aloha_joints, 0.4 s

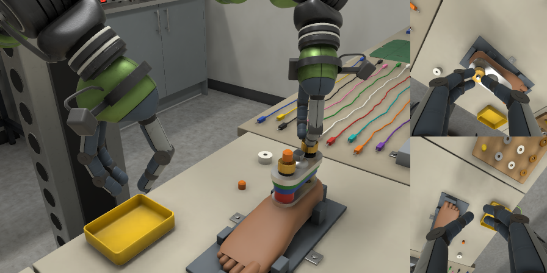R joints 12 3 102 27 -75 136, 529 -270 200, 0 0 -100, -85 -52 0, 17, tips 0 -17 145, 12 16 147, -12 16 147. L joints -15 22 70 26 -66 133, 615 36 162, -3 5 -100, 55 -83 -6, 9, tips 0 13 144, 12 -14 146, -12 -13 146. Torso joints 843. Base. Camera 866 -499 464, -60 65 -47, 75 66 -4
[-0.266, 0.388, 1.226, 0.446, -1.144, 2.328, 0.07, 0.000, 0.013, 0.144, 0.012, -0.014, 0.146, -0.012, -0.013, 0.146, 0.216, 0.048, 1.781, 0.476, -1.312, 2.376, 0.13, 0.000, -0.017, 0.145, 0.012, 0.016, 0.147, -0.012, 0.016, 0.147, 0.843, 0.000, 0.000, 0.000]

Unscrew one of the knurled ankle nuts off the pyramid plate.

[-0.305, 0.350, 1.264, 0.193, -0.991, 2.822, 0.00, 0.000, 0.008, 0.143, 0.012, -0.007, 0.144, -0.012, -0.008, 0.145, 0.215, 0.051, 1.777, 0.476, -1.311, 2.376, 0.13, 0.000, -0.017, 0.146, 0.012, 0.017, 0.147, -0.012, 0.017, 0.147, 0.843, 0.000, 0.000, 0.000]
